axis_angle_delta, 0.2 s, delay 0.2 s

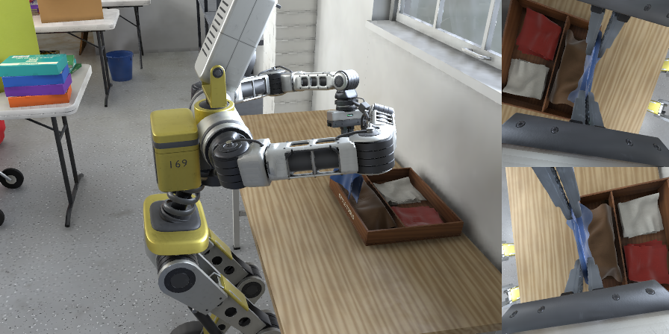R 459 -13 187, -1 39 -92, 100 0 -1, 10. L 459 79 206, 0 -28 -96, -100 0 0, 3. Base. Camera -137 -1190 866, 20 86 -47, 97 -23 0

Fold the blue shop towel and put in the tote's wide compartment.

right position: 0.0 -0.1 0.0; gripper: 0.6
left position: 0.0 -0.1 0.1; rotation: 0.80 -0.23 0.55 0.3; gripper: 0.0
base: -0.1 0.0 -0.1
